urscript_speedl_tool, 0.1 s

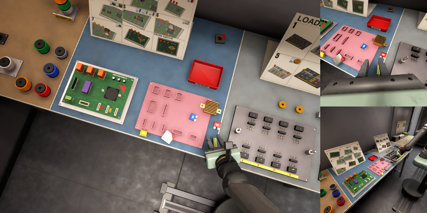R 199 965 121, -11 71 69, 98 -3 19, 28. Base. Camera 1048, 0 97 25, 100 0 0

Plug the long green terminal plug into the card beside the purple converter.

speedl(in_tool([-0.098, 0.053, 0.057, -0.35, 0.58, 0.53]), a=5)
rq_move(191)
set_base([0.000, 0.000, 0.00])
